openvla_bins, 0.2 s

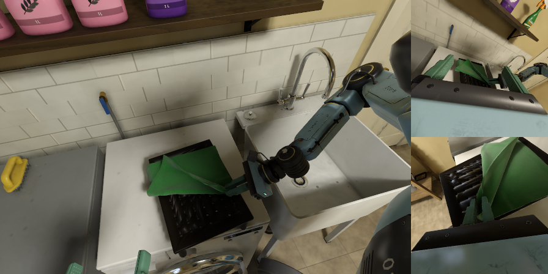R 77 166 666, -78 47 42, -10 -74 66, 12. L -145 192 312, -3 -65 76, 94 -27 -19, 110. Camera 1611, -5 -67 -74

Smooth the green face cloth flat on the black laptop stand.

133 141 128 128 127 127 81 128 128 128 128 128 128 255
